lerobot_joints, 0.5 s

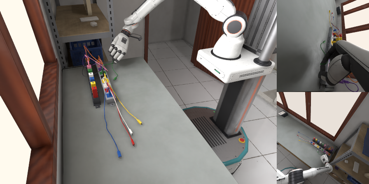R joints 42 53 81 -99 -67 27, 688 -329 38, 55 -15 -82, 26 97 0, 0, tips 24 57 154, 27 73 156, 9 64 90, -14 61 80, -31 59 73. Torso joints 566. Base. Camera 882 820 651, -25 -76 -61, -95 31 0
{"j1.pos": 42.2, "j2.pos": 52.6, "j3.pos": 80.9, "j4.pos": -98.9, "j5.pos": -66.7, "j6.pos": 27.4, "grip.pos": 0, "thumb_x.pos": 24.0, "thumb_y.pos": 56.6, "thumb_z.pos": 154.2, "index_x.pos": 26.8, "index_y.pos": 72.6, "index_z.pos": 156.3, "middle_x.pos": 9.1, "middle_y.pos": 64.0, "middle_z.pos": 89.9, "ring_x.pos": -14.0, "ring_y.pos": 60.6, "ring_z.pos": 79.7, "little_x.pos": -31.1, "little_y.pos": 59.3, "little_z.pos": 72.6, "t1.pos": 565.7, "forward.pos": 0.0, "left.pos": 0.0, "turn_left.pos": 0.0}

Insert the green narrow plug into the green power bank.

{"j1.pos": 42.2, "j2.pos": 52.5, "j3.pos": 81.0, "j4.pos": -98.8, "j5.pos": -66.5, "j6.pos": 27.1, "grip.pos": 14, "thumb_x.pos": 24.1, "thumb_y.pos": 37.3, "thumb_z.pos": 154.7, "index_x.pos": 24.2, "index_y.pos": 96.1, "index_z.pos": 156.3, "middle_x.pos": 9.1, "middle_y.pos": 61.6, "middle_z.pos": 105.6, "ring_x.pos": -13.9, "ring_y.pos": 57.0, "ring_z.pos": 93.9, "little_x.pos": -30.2, "little_y.pos": 55.9, "little_z.pos": 84.2, "t1.pos": 565.7, "forward.pos": 0.0, "left.pos": 0.0, "turn_left.pos": 0.0}
